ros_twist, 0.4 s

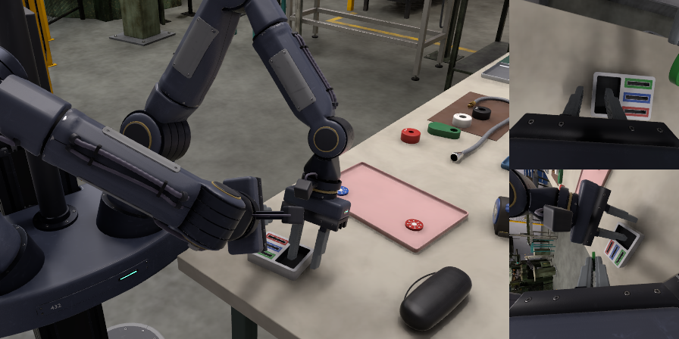R 370 238 136, -42 72 -55, 53 -29 -80, 4. L 396 310 28, 11 -32 -94, -95 -32 -1, 36. Camera 926 -205 638, -69 52 -50, 61 80 0

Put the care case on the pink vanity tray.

right_twist: {linear: {x: 0.000, y: 0.000, z: 0.000}, angular: {x: 0.00, y: 0.00, z: 0.00}}
right_gripper: {position: 0.000}
left_twist: {linear: {x: 0.000, y: -0.001, z: -0.012}, angular: {x: 0.00, y: 0.00, z: 0.00}}
left_gripper: {position: 0.000}
